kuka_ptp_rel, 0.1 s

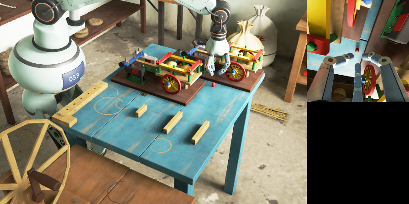R joints -20 54 52 -3 64 -53, 607 226 74, 0 0 -100, 27 96 0, 24, tips 0 -20 147, 17 10 146, -17 10 146. Torso joints 224. Base. Camera 1051 -1023 849, -41 70 -58, 86 51 -1

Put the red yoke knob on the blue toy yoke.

PTP_REL {A1 0.02, A2 0.34, A3 0.00, A4 -0.01, A5 -0.34, A6 0.00}
GRIP(24.2)
